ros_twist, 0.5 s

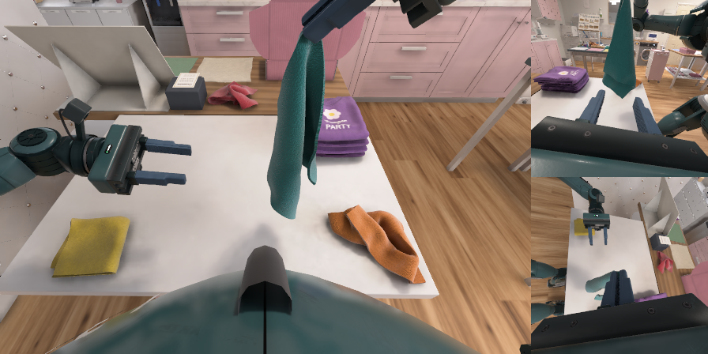R 387 -54 1211, 32 63 -70, 89 6 46, 3. L 388 145 1002, 4 -99 -17, -99 -1 -17, 50. Base. Head 0 49. Camera 107 0 1288, 66 0 -75, 0 -100 0

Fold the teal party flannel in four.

right_twist: {linear: {x: 0.000, y: 0.003, z: 0.009}, angular: {x: -0.25, y: -0.28, z: 0.33}}
right_gripper: {position: 0.006}
left_twist: {linear: {x: 0.000, y: 0.000, z: 0.000}, angular: {x: 0.00, y: 0.00, z: 0.00}}
left_gripper: {position: 0.050}
cmd_vel: {linear: {x: 0.000, y: 0.000}, angular: {z: 0.000}}
head: {pan: 0.00, tilt: 0.00}
